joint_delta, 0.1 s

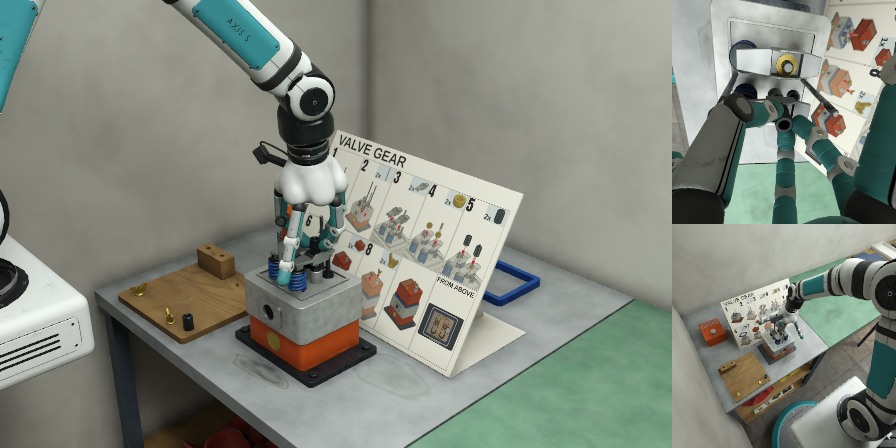R joints 8 20 116 13 37 28, 562 -32 198, 15 12 -98, 70 -71 2, 13, tips 0 -15 146, 112 -36 130, 9 11 147, -7 13 147, -111 -36 131. Torso joints 744. Base. Camera -161 -920 755, 59 69 -42, 75 -66 -1

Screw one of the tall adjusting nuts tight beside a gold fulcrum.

R502500500505503724487t500527481i495502504m484481483r512477482l506502505 B500500500
